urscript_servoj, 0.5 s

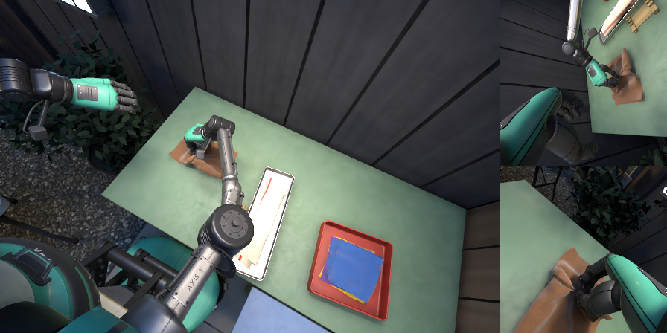R joints 67 11 -74 48 97 -61 -67, 548 25 806, -1 -1 -100, -3 100 -1, 0, tips 15 41 123, 23 55 125, 6 54 124, -10 43 56, -22 41 51. L joints 36 62 -27 131 59 -69 -21, 468 196 1029, 43 24 -87, -46 89 1, 52, tips 15 -14 124, 21 -80 125, 4 -80 125, -13 -81 121, -27 -83 109. Torso joints 286. Base. Camera 238 -305 1560, 41 15 -90, 45 -89 5
servoj([1.1656, 0.1845, -1.2955, 0.8438, 1.6949, -1.0700, -1.1651]) # right
rq_move(255) # right
set_thumb([0.015, 0.041, 0.123]) # right
set_index([0.023, 0.055, 0.125]) # right
set_middle([0.006, 0.054, 0.124]) # right
set_ring([-0.010, 0.043, 0.056]) # right
set_little([-0.022, 0.041, 0.051]) # right
servoj([0.6368, 1.0880, -0.4632, 2.2817, 1.0379, -1.2025, -0.3592]) # left
rq_move(118) # left
set_thumb([0.015, -0.014, 0.124]) # left
set_index([0.021, -0.080, 0.125]) # left
set_middle([0.004, -0.080, 0.125]) # left
set_ring([-0.013, -0.081, 0.121]) # left
set_little([-0.027, -0.083, 0.109]) # left
set_torso([0.286])
set_base([0.000, 0.000, 0.0000])

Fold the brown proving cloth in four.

servoj([1.1812, 0.2147, -1.2897, 0.9022, 1.6876, -1.0876, -1.1244]) # right
set_thumb([0.017, 0.052, 0.119]) # right
set_index([0.023, 0.049, 0.123]) # right
set_middle([0.006, 0.049, 0.122]) # right
set_ring([-0.011, 0.042, 0.057]) # right
rq_move(119) # left
set_ring([-0.013, -0.080, 0.121]) # left
set_little([-0.027, -0.082, 0.109]) # left
